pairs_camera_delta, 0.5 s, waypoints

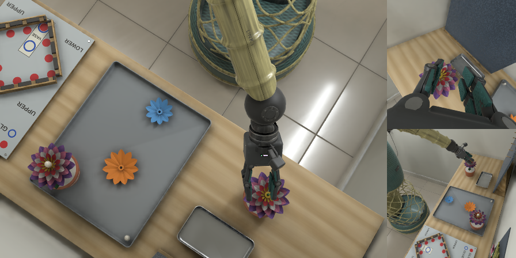R 158 140 1167, 3 83 55, -100 4 -1, 45. Camera 1382, 0 -21 -98

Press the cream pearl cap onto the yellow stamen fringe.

position x=-90 y=+33 z=+25 rotation rx=-4.5 ry=-0.3 rz=-3.0
